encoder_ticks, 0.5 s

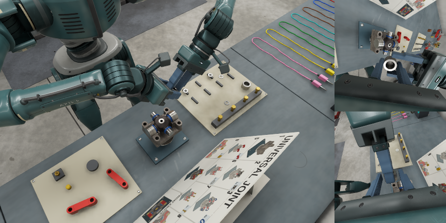R joints 91 30 -88 101 108 -50 -24, 447 59 210, 1 71 -71, 100 -1 1, 45. L joints 95 50 -93 106 -58 55 46, 447 69 208, -1 -70 -72, -1 -72 70, 34. Torso joints 430. Base. Camera 761 -211 716, -43 35 -83, 62 78 1
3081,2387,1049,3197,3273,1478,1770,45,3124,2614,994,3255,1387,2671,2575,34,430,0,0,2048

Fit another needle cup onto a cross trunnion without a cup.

3081,2386,1049,3198,3271,1480,1772,29,3124,2614,994,3255,1387,2671,2575,28,430,0,0,2048
